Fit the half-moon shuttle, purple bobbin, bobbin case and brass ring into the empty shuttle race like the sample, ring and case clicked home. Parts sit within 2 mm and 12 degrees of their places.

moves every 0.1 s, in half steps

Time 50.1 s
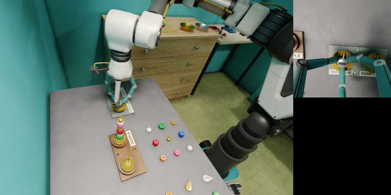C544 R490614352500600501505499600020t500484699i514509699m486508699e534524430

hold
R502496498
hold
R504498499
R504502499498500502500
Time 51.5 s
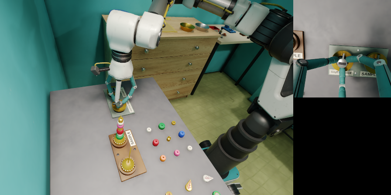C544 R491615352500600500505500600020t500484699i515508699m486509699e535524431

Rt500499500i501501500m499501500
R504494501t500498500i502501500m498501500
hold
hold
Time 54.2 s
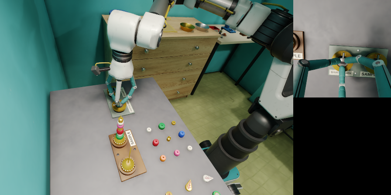C544 R490615352499600500505501600012t500489697i511507698m488507698e534525431

R504504501500500498500t500517494i475485490m525485490
R504500501i474485489m527485489
R504498501t500519493i473484488m528484488
R504498499t500521492i471484487m529484487
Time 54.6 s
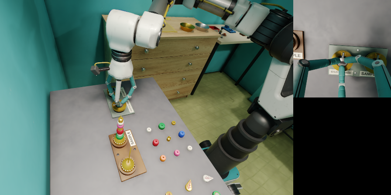C544 R490615352500600500504500600012t500489698i511506698m488506698e535525431

Rt500522491i470483485m531483485
Rt500523490i469482484m532482484
Rt500524490i467482483m533482483
Rt500525489i466481482m534481482
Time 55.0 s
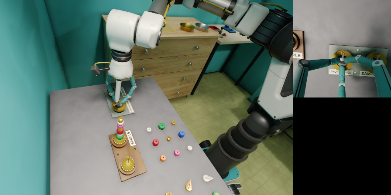C544 R491614352500600500505500600012t500489698i511506699m489506699e535525431

hold
R502498498t500516494i476487489m524486489
R502496498t500498499i496498497m504498497
R502494498t500486502i510506501m490506501
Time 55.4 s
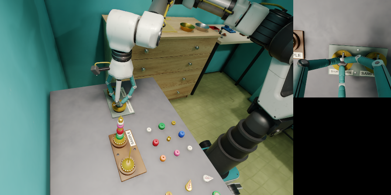C544 R491614352500600500505500600012t500488697i511506698m488506698e535525431

R502488498t500484502i513508501m488508501
R502474498t500486502m487508502
R502460498t500496500i505503500m495503500
R506436499500496498500i500501500m499500500
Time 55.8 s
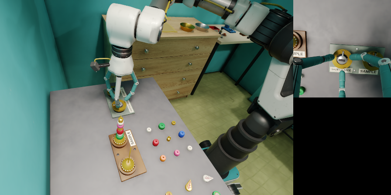C544 R491611352500600500505500600043t500472699i524513699m476514699e535523432

R513416499500492498500t500502500i499500500m501499500
R523402497500486500500t500501500
R535406497502484500500
R544418497502482500500
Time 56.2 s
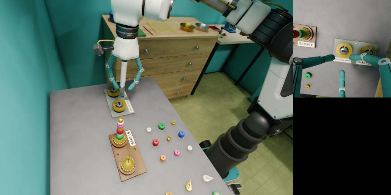C544 R494595352500600500497500600040t500473699i523513699m477513699e537518433

R544436497502484500500e514468511
R537456498
R529470498500494498500
hold
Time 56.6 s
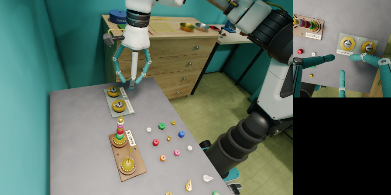C544 R500587352500600500491500600040t500473699i523513699m477513699e539513435

hold
R504496499500500500500
hold
hold
hold
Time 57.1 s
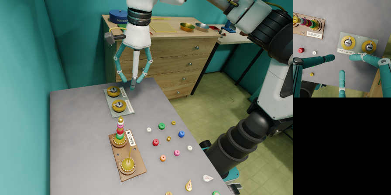C544 R501587352500600500490500600040t500473699i523513699m477513699e539512435

hold
hold
hold
hold
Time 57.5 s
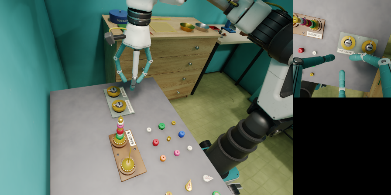C544 R501587352500600500490500600040t500473699i523513699m477513699e539512435

hold
hold
hold
hold
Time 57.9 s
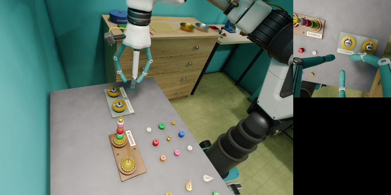C544 R501587352500600500490500600040t500473699i523513699m477513699e539512435

done
